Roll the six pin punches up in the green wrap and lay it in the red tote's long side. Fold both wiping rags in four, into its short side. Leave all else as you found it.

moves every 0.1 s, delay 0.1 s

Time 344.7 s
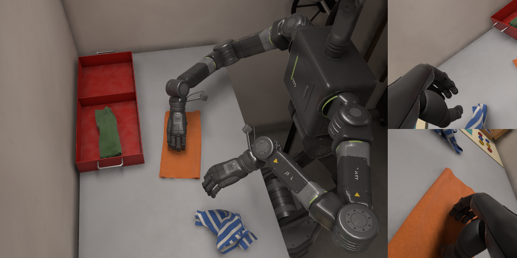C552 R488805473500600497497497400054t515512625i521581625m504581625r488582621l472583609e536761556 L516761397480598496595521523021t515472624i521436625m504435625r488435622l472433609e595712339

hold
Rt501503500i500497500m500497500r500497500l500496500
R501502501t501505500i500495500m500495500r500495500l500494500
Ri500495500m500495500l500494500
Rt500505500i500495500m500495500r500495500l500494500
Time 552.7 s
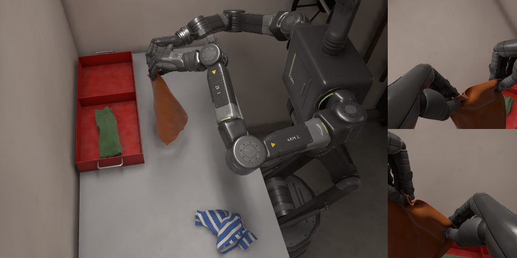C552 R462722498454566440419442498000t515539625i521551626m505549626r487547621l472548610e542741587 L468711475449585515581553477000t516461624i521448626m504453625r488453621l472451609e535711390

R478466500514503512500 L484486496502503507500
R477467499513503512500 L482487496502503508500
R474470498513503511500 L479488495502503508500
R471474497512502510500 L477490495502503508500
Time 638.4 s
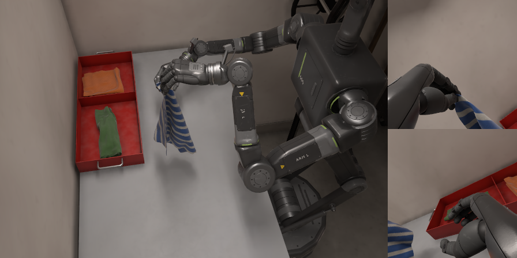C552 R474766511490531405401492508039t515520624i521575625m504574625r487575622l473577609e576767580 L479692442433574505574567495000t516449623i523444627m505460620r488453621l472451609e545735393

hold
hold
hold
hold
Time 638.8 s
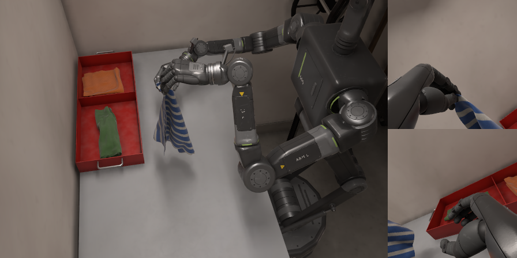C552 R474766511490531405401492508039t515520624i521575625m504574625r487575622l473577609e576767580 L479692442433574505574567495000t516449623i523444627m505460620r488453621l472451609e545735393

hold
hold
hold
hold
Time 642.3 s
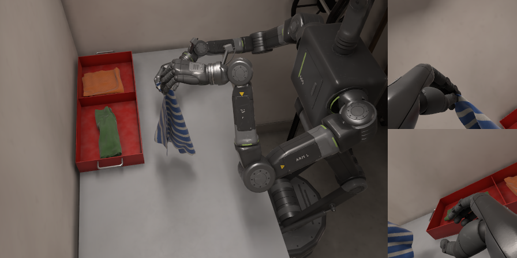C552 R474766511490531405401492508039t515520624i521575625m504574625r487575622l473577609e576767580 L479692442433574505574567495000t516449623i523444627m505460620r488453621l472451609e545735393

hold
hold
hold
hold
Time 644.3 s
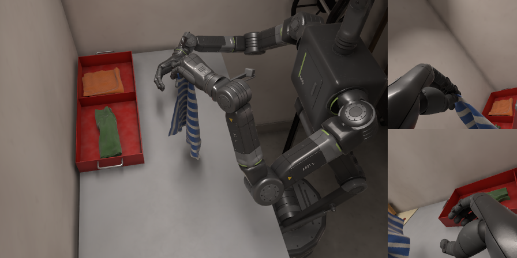C552 R477764512517531406402491480039t515520624i521575625m504574625r487575622l473577609e568766577 L492692455455572553546570445000t516449623i523444627m505460620r488453621l472451609e551741386

R503498499500494500500 L509499508501516501500
R502497499500495500500 L509499508500515500500
R502497499500495501500 L509498508500515500500
R502498499500494500500 L509498508501516500500
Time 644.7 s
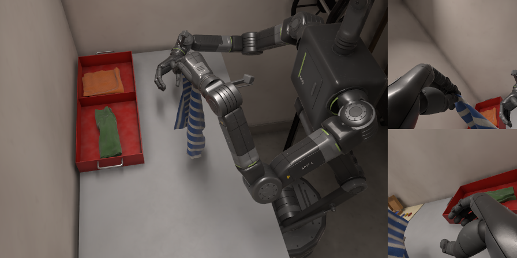C552 R478764512524531408404491472039t515520624i521575625m504574625r487575622l473577609e565765575 L496692459467571562533570437000t516449623i523444627m505460620r488453621l472451609e549741388

R503497498500494500500 L509499508501516500500
R503497498501494500500 L509500507501516501500
R503497498501494500500 L509500508501516501500
R503498499500494500500 L509499508501516500500e494493507
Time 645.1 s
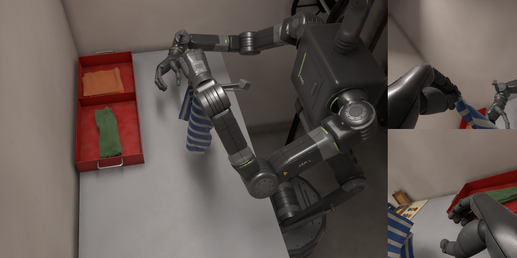C552 R479763512532531410407492464039t515520624i521575625m504574625r487575622l473577609e562764574 L500693463481570569518571432000t516449623i523444627m505460620r488453621l472451609e547740392

R503498499500494500500 L509499509500516500500e495489502
R503498498500494500500 L509499508500515500500e496487498
R502497498500494500500 L509499508501515500500e495487499
R503497498500494500500 L508499508501516500500e495487501
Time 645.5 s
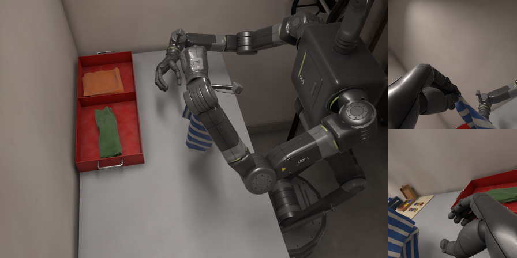C552 R479763512539531413410492457039t515520624i521575625m504574625r487575622l473577609e559762573 L503692467497570571503572430000t516449623i523444627m505460620r488453621l472451609e546736392

R503497498500494500500 L508499508501516500500e494486503
R503497498500494501500 L509498509501516500500e494485504
R503498498500494500500 L509499509500516500500e494486507
R503497498500494500500 L509499509500515500500e492488513
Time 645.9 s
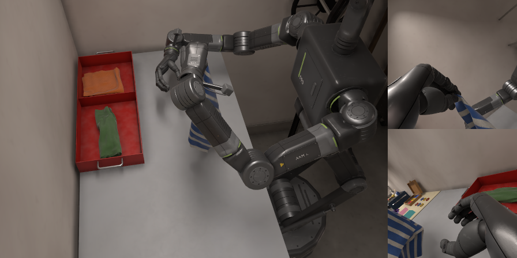C552 R480762512546531417414491449039t515520624i521575625m504574625r487575622l473577609e555761571 L507692470513569571487572432000t516449623i523444627m505460620r488453621l472451609e543730394

R503497497501494500500 L509499509501515500500e492491518
R503498497501495500500 L509499509501516500500
R503497498500495500500 L509498509501516500500
R503498498500494500500 L509499509500516500500
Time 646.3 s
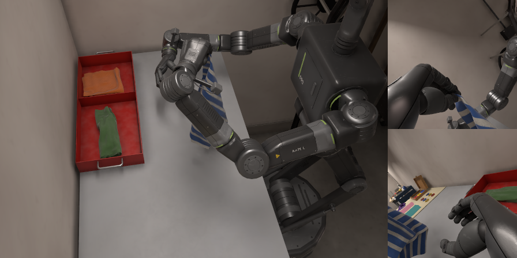C552 R481762511552531421418492443039t515520624i521575625m504574625r487575622l473577609e552759569 L511692474528568567473573437000t516449623i523444627m505460620r488453621l472451609e540726402

R503497497500494501500 L509500510500516500500
R503498497500494501500 L508499509500515500500e495485518
R503498498 L506499505500509500500
hold
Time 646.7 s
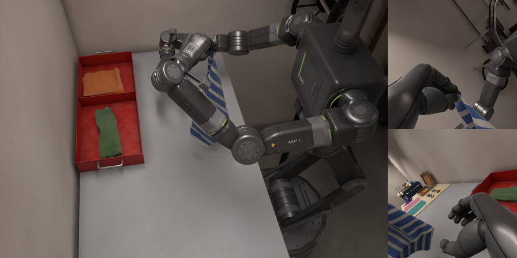C552 R482762511558531425423491437039t515520624i521575625m504574625r487575622l473577609e549758567 L514692478541568561462573443000t516449623i523444627m505460620r488453621l472451609e538721409

hold
hold
hold
hold
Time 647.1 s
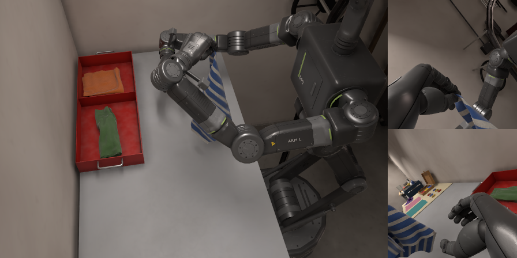C552 R482762511558531425423491437039t515520624i521575625m504574625r487575622l473577609e549758567 L514692478540568561462573443000t516449623i523444627m505460620r488453621l472451609e538721409

hold
hold
L502499499
hold
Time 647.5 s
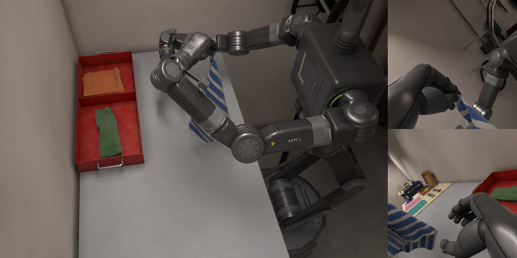C552 R482762511558531425423491437039t515520624i521575625m504574625r487575622l473577609e549758567 L514692478540568561462573443000t516449623i523444627m505460620r488453621l472451609e538721409

hold
hold
hold
hold
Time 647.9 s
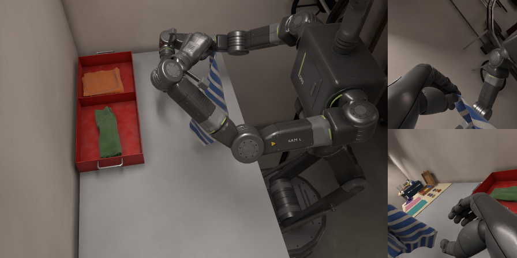C552 R482762511558531425423491437039t515520624i521575625m504574625r487575622l473577609e549758567 L514692478540568561462573443000t516449623i523444627m505460620r488453621l472451609e538721409

hold
hold
hold
hold
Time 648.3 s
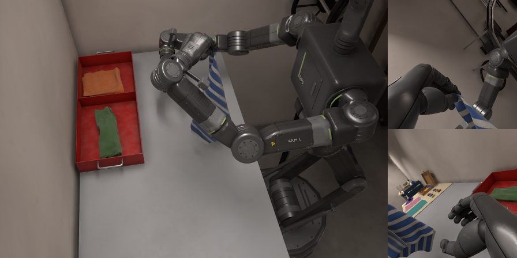C552 R482762511558531425423491437039t515520624i521575625m504574625r487575622l473577609e549758567 L514692478540568561462573443000t516449623i523444627m505460620r488453621l472451609e538721409

hold
hold
hold
hold
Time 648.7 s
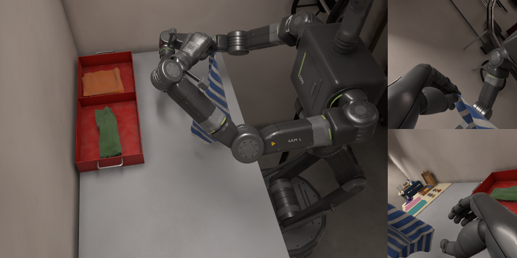C552 R482762511558531425423491437039t515520624i521575625m504574625r487575622l473577609e549758567 L514692478540568561462573443000t516449623i523444627m505460620r488453621l472451609e538721409

hold
hold
hold
hold
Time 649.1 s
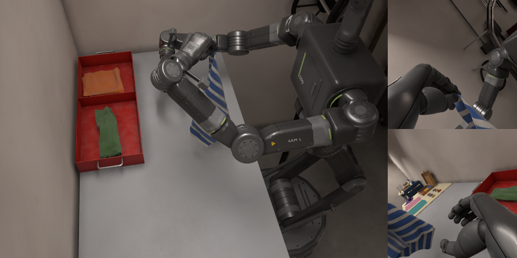C552 R482762511558531425423491437039t515520624i521575625m504574625r487575622l473577609e549758567 L514692478540568561462573443000t516449623i523444627m505460620r488453621l472451609e538721409

hold
hold
hold
hold
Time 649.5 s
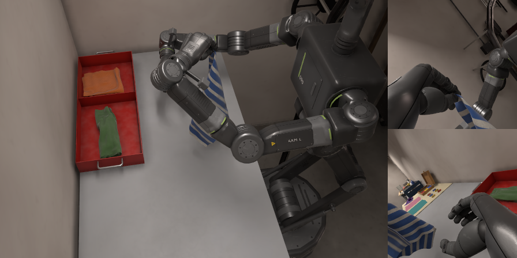C552 R482762511558531425423491437039t515520624i521575625m504574625r487575622l473577609e549758567 L514692478540568561462573443000t516449623i523444627m505460620r488453621l472451609e538721409

hold
hold
hold
hold
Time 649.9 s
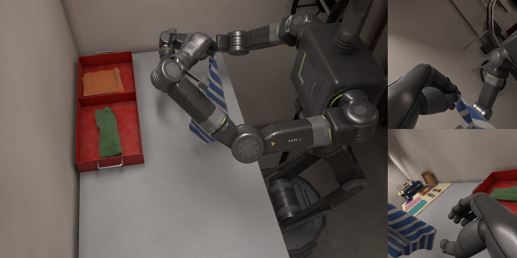C552 R482762511558531425423491437039t515520624i521575625m504574625r487575622l473577609e549758567 L514692478540568561462573443000t516449623i523444627m505460620r488453621l472451609e538721409

hold
hold
hold
hold
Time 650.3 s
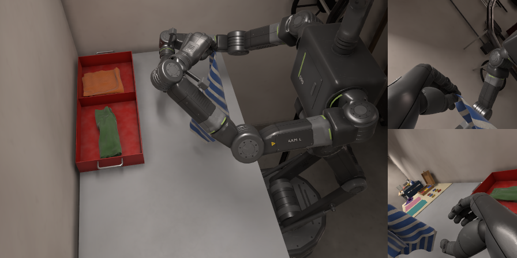C552 R482762511558531425423491437039t515520624i521575625m504574625r487575622l473577609e549758567 L514692478540568561462573443000t516449623i523444627m505460620r488453621l472451609e538721409

hold
hold
hold
hold
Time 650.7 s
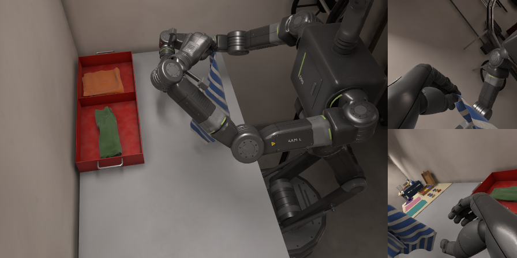C552 R482762511558531425423491437039t515520624i521575625m504574625r487575622l473577609e549758567 L514692478540568561462573443000t516449623i523444627m505460620r488453621l472451609e538721409

hold
hold
hold
hold
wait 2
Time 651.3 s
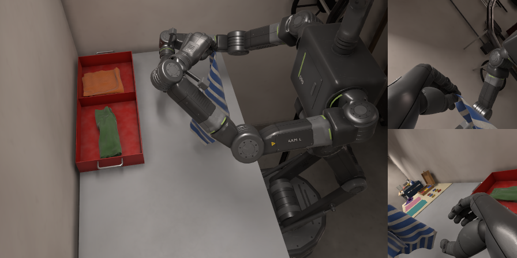C552 R482762511558531425423491437039t515520624i521575625m504574625r487575622l473577609e549758567 L514692478540568561462573443000t516449623i523444627m505460620r488453621l472451609e538721409

hold
hold
hold
hold
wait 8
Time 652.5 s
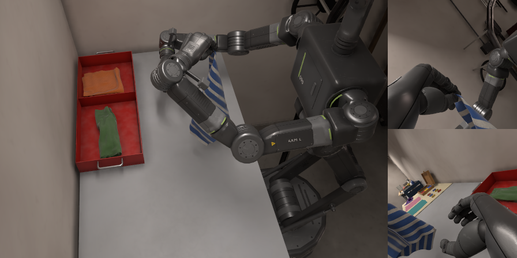C552 R482762511558531425423491437039t515520624i521575625m504574625r487575622l473577609e549758567 L514692478540568561462573443000t516449623i523444627m505460620r488453621l472451609e538721409

hold
hold
hold
hold
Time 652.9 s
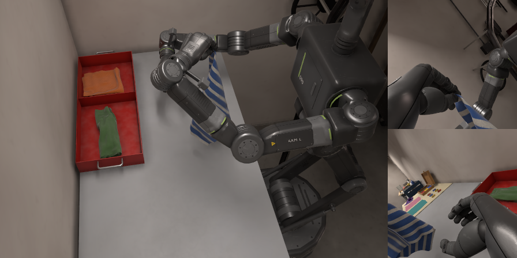C552 R482762511558531425423491437039t515520624i521575625m504574625r487575622l473577609e549758567 L514692478540568561462573443000t516449623i523444627m505460620r488453621l472451609e538721409

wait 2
R510496493500499500500
R520493487500497500500
R526492484500497500500
R526491484500497500500
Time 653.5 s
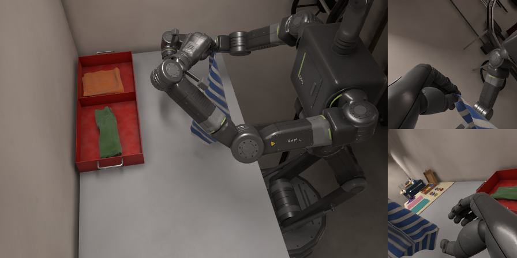C552 R488760507560531427425491435039t515520624i521575625m504574625r487575622l473577609e553760569 L514692478540568561462573443000t516449623i523444627m505460620r488453621l472451609e538721409

R525492483500497500500
R525492483500496500500
R524492483500497500500
R523492485500497500500e508502506
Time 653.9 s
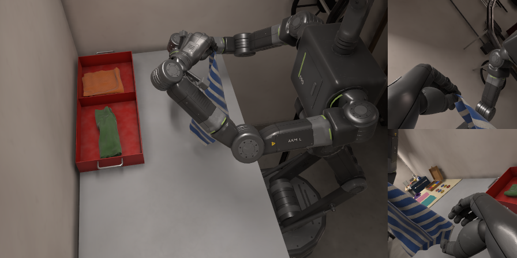C552 R498757500563532429428491431039t515520624i521575625m504574625r487575622l473577609e557763570 L514692478540568561462573443000t516449623i523444627m505460620r488453621l472451609e538721409

R516495490
hold
hold
hold
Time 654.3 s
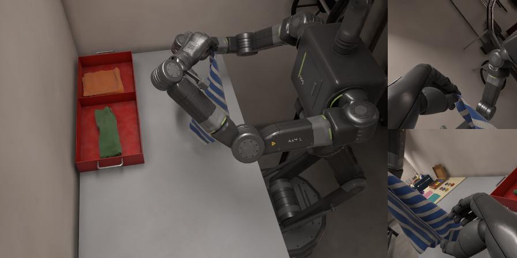C552 R501756498564531430429491430039t515520624i521575625m504574625r487575622l473577609e559763572 L514692478540568561462573443000t516449623i523444627m505460620r488453621l472451609e538721409

hold
hold
hold
R501499499
hold
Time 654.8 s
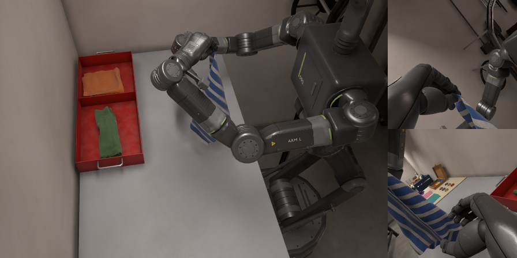C552 R501756498564531430429491430039t515520624i521575625m504574625r487575622l473577609e559763572 L514692478540568561462573443000t516449623i523444627m505460620r488453621l472451609e538721409

hold
hold
hold
hold
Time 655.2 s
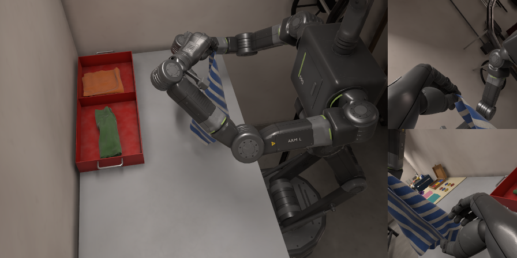C552 R501756498564531430429491430039t515520624i521575625m504574625r487575622l473577609e559763572 L514692478540568561462573443000t516449623i523444627m505460620r488453621l472451609e538721409

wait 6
R506501494
R511503489
R514504486
R513503487
R513503488
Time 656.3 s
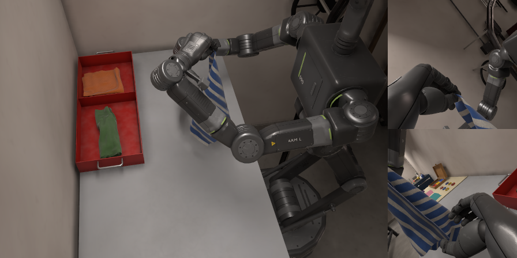C552 R505758494564531430429491430039t515520624i521575625m504574625r487575622l473577609e561765571 L514692478540568561462573443000t516449623i523444627m505460620r488453621l472451609e538721409

R513504488
R513504487
R513504487
R508501492
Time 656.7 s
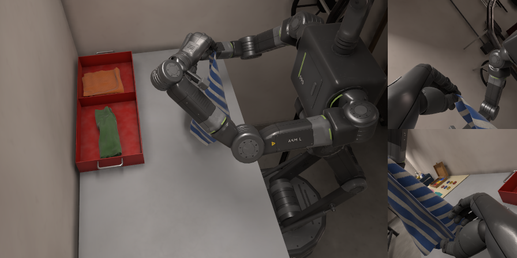C552 R509760489564531430429491430039t515520624i521575625m504574625r487575622l473577609e564768571 L514692478540568561462573443000t516449623i523444627m505460620r488453621l472451609e538721409

hold
R501499499
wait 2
Rt500505500i500496500m500495500r500494500l500495500
hold
